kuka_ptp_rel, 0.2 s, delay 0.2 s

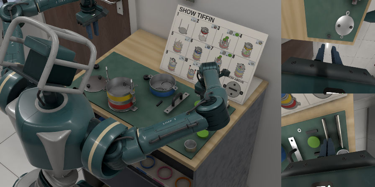R joints 112 40 -124 85 -77 66 39, 558 -259 44, 16 0 -99, 0 -100 0, 2. L joints 130 45 -123 82 -63 92 -68, 504 307 198, 0 0 -100, -99 13 -1, 22. Torso joints 360. Base. Camera -457 -809 1177, 55 49 -68, 63 -77 -6

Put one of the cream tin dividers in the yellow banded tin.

R: PTP_REL {A1 0.40, A2 0.06, A3 0.18, A4 0.02, A5 0.21, A6 0.49, A7 -0.08}
R: GRIP(0.0)
